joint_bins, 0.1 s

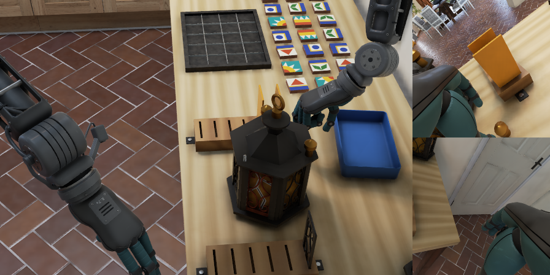R joints -45 15 0 119 13 -35 -4, 265 -260 1005, 1 0 -100, 98 17 1, 96, tips 15 -12 123, 21 106 124, 4 106 125, -13 107 122. L joints 32 56 -102 82 111 -39 -128, 184 302 891, 1 0 -100, 62 79 0, 31, tips 15 -15 124, 15 -78 125, 7 -44 72, -10 -40 64. Torso joints 701. Base. Camera 733 -498 1752, -55 47 -69, 65 76 0

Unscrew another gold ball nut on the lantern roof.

128 128 128 128 128 128 128 255 128 128 128 128 128 128 128 128 128 128 128 128 137 136 125 146 113 119 137 82 128 128 128 128 128 128 128 128 128 128 128 129 128 128 128 128
